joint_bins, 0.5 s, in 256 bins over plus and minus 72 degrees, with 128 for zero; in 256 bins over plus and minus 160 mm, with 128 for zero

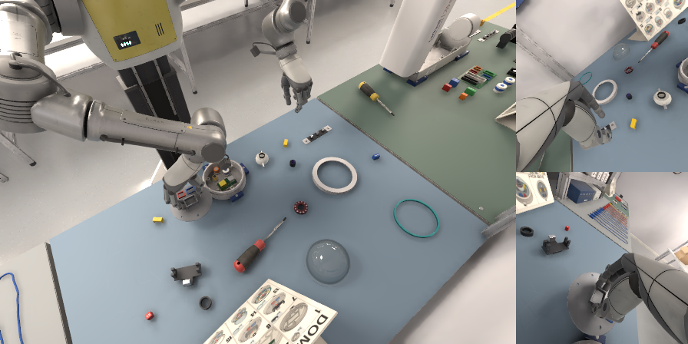R joints 89 30 -102 79 -96 97 -20, 587 -124 75, 1 -1 -100, -6 -100 1, 32, tips 15 26 134, 26 74 136, 7 74 136, -11 47 60. L joints 105 80 -123 127 -135 45 -89, 514 302 145, 0 0 -100, -100 0 0, 14, tips 15 -29 134, 16 -73 135, 7 -47 80, -11 -43 71. Torso joints 784. Base. Camera 1014 -154 705, -50 31 -81, 57 82 -4

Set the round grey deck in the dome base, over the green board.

130 107 132 121 132 133 136 41 127 128 127 128 128 128 128 128 128 128 128 128 128 128 128 128 128 128 128 35 128 128 128 128 128 128 128 128 128 128 128 128 128 128 128 128
